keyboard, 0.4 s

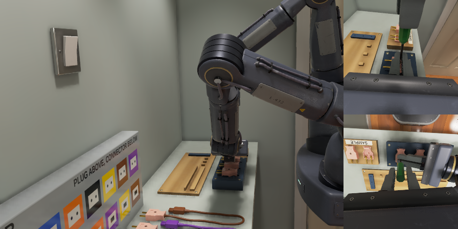R 189 259 1174, -1 100 0, -11 0 -99, 24. L 188 350 1170, 23 39 89, 97 0 -25, 4. Base. Camera 417, -1 18 98, 100 5 0

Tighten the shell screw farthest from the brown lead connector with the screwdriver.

R> r3 q35 l1 L> z2
